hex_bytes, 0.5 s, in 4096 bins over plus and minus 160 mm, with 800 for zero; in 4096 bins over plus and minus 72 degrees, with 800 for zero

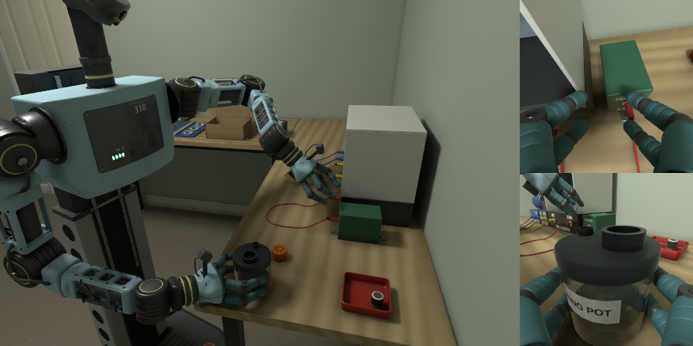R -41 524 578, 88 13 46, 47 -1 -88, 75, tips 19 -45 131, 19 47 131, -19 47 131, -19 -45 132. L 183 452 821, 70 67 -24, -39 7 -92, 40, tips 18 28 131, 19 -28 131, -19 -28 131, -19 28 131. Base. Camera 1364, -2 42 91, 100 4 0

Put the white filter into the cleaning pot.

80080080080080080074C8008008008008008008007FA8008008008005E12A86849036FB79FA42800800800800800800800800800800800800800800800
